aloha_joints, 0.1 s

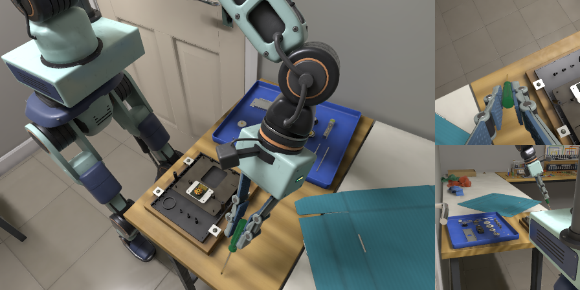R joints -1 51 -7 78 -23 59 114, 594 -153 120, -11 -41 -91, -97 26 0, 16. Torso joints 388. Base. Camera 701 -335 585, -39 52 -75, 84 54 -6
[-0.011, 0.887, -0.122, 1.358, -0.395, 1.023, 1.989, 0.12, 0.388, 0.000, 0.000, 0.000]

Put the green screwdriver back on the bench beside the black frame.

[-0.032, 0.914, -0.128, 1.358, -0.396, 0.999, 2.023, 0.00, 0.388, 0.000, 0.000, 0.000]
